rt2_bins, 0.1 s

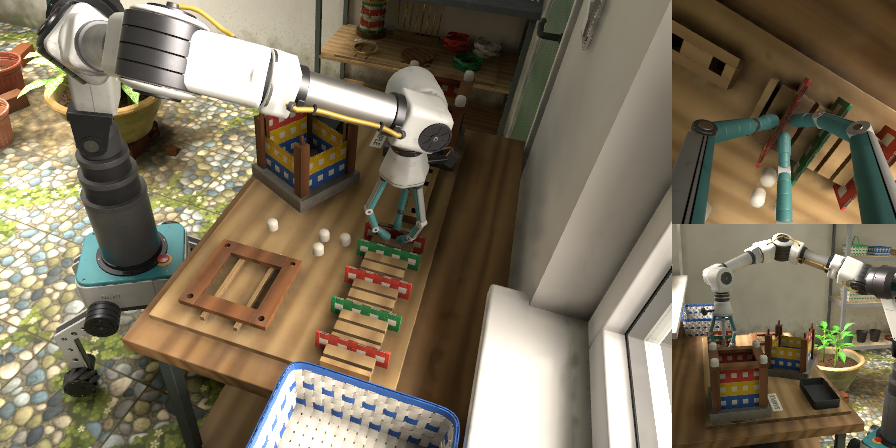R 606 -479 826, 3 5 -100, -51 -86 -6, 14, tips 0 -13 200, 12 7 200, -11 7 199. Base. Camera 330 -1150 1481, 17 73 -67, 98 -19 5

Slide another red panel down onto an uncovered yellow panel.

0 128 128 128 128 128 128 250 128 130 128 126 127 128 130 127 128 128 128 128
